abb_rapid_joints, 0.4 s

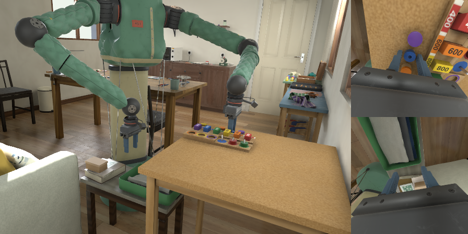R joints 72 45 -122 109 -123 54 45, 567 -224 641, 0 0 -100, 56 -83 0, 60. L joints 69 34 -92 82 74 -74 -94, 845 160 777, 0 0 -100, 57 -82 0, 38. Torso joints 758. Base. Camera 1693 -609 1151, -84 47 -28, 47 88 5
T_ROB_R: MoveAbsJ [72.0,45.0,-122.5,108.9,-122.9,53.9,44.5], vmax, fine, tool0;
T_ROB_R: g_MoveTo 59.7;
T_ROB_L: MoveAbsJ [69.0,33.6,-92.1,82.5,73.6,-74.2,-93.9], vmax, fine, tool0;
T_ROB_L: g_MoveTo 38.3;
Set_torso [757.6];
Set_base [0.0,0.0,0.0];

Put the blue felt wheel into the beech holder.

T_ROB_L: MoveAbsJ [69.1,33.6,-92.0,82.3,73.7,-74.3,-94.1], vmax, fine, tool0;
T_ROB_L: g_MoveTo 30.2;
